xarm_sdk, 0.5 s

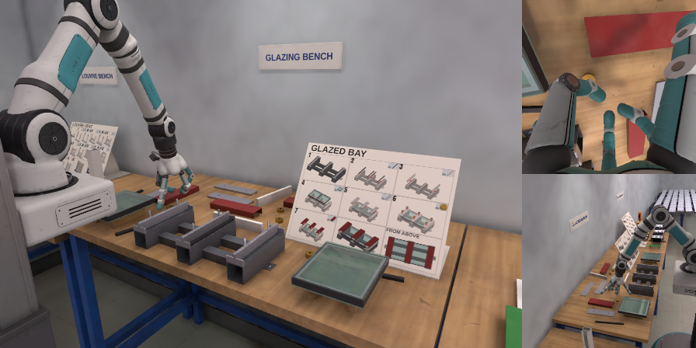R 574 126 65, 23 5 -97, 50 -87 7, 26, tips 0 -21 133, 113 -36 129, 12 17 132, -12 17 132, -112 -36 130. Base. Camera -314 -810 512, 80 52 -30, 54 -84 -2
arm.set_servo_cartesian([573.7, 125.6, 65.2, 175.7, -12.9, 30.8])
arm.set_gripper_position(139)
arm.move_thumb(0.0, -20.9, 132.5)
arm.move_index(112.6, -36.3, 129.3)
arm.move_middle(12.3, 17.0, 132.2)
arm.move_ring(-12.0, 17.1, 132.2)
arm.move_little(-111.8, -36.2, 130.2)
base.move(0.0, 0.0, 0.0)

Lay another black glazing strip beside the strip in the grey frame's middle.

arm.set_servo_cartesian([573.1, 124.8, 54.9, 175.8, -13.2, 30.8])
arm.set_gripper_position(140)
arm.move_thumb(0.0, -20.8, 132.5)
arm.move_index(112.6, -36.2, 129.4)
arm.move_middle(12.4, 17.1, 132.1)
arm.move_ring(-12.1, 17.2, 132.2)
arm.move_little(-113.6, -36.6, 128.3)
